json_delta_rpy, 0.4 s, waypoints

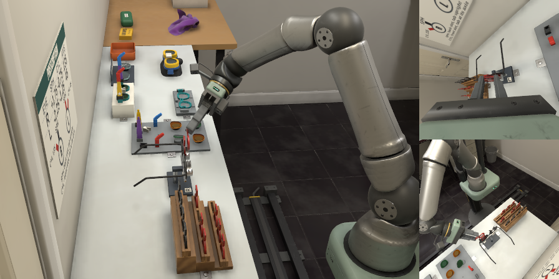R 458 -312 138, 61 57 -55, 0 -69 -72, 21. Camera 575 708 766, -14 -83 -54, -99 14 3

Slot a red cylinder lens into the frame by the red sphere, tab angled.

{"arm": {"position": {"x": 0.8, "y": 1.2, "z": -1.0}, "rotation": {"roll": -0.2, "pitch": 0.0, "yaw": 0.0}, "grip": 0.10}}
